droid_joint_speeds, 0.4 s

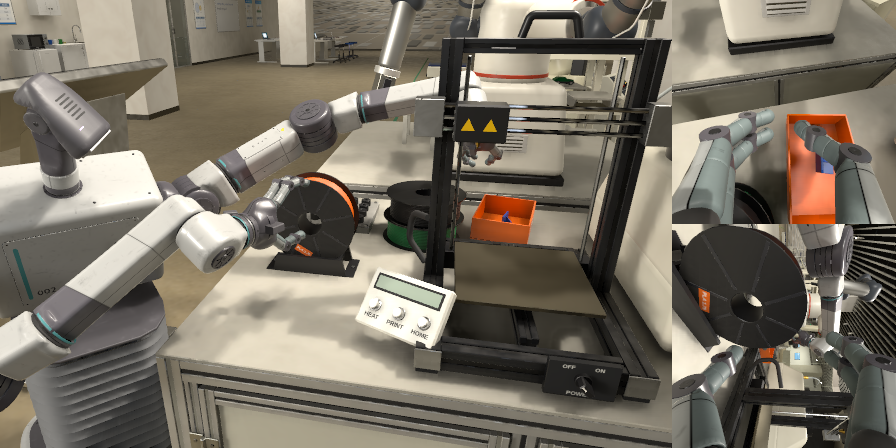R joints 99 -9 -62 94 105 -41 -31, 448 386 184, -41 91 -8, -6 6 100, 91, tips 0 -55 146, 12 53 147, -12 53 147. L joints 21 118 -9 40 -107 85 -21, 378 980 179, -37 64 -67, 87 50 0, 22, tips 0 20 145, 12 -19 146, -12 -19 147. Torso joints 42. Camera 1244 -34 529, -78 50 -39, 54 84 0

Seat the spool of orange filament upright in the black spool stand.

done
